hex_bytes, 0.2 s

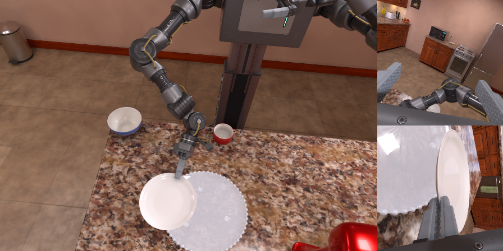R -1 862 476, -27 55 -79, -18 -84 -52, 4. L 213 346 756, -97 7 -23, -24 -12 96, 110. Camera 956, 3 77 64, 100 -4 0

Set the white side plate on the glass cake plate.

A2479F77D7D78BD78CFF1800800800800800800000
